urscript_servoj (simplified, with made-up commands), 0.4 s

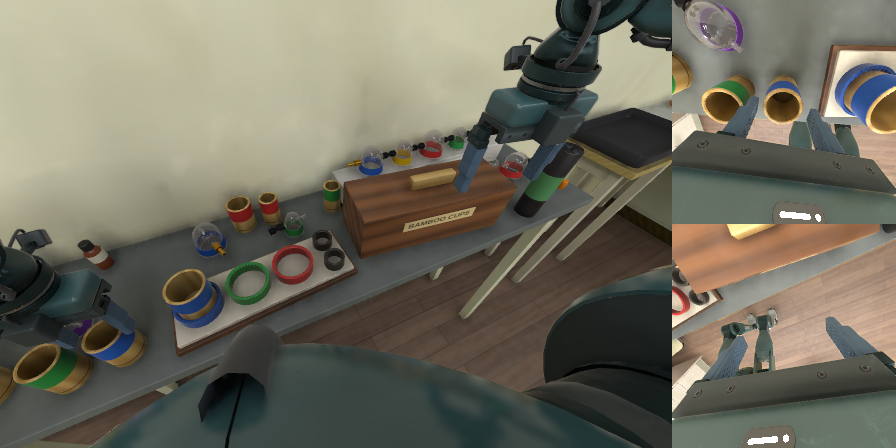R joints -16 113 28 120 -65 88 -140, 348 -339 252, 0 0 -100, -2 -100 0, 110. L joints 83 74 -91 128 -97 85 -125, 345 288 88, 0 0 -100, 1 -100 0, 68. Torso joints 416. Base. Camera 106 -21 493, 65 -18 -74, -26 -96 0
right: servoj([-0.2711, 1.9689, 0.4909, 2.0936, -1.1391, 1.5422, -2.4513])
right: rq_move(0)
left: servoj([1.4414, 1.2839, -1.5930, 2.2352, -1.6923, 1.4748, -2.1772])
left: rq_move(97)
set_torso([0.416])
set_base([0.000, 0.000, 0.0000])

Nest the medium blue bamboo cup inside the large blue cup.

left: servoj([1.4233, 1.2821, -1.6021, 2.2312, -1.7128, 1.4565, -2.1761])
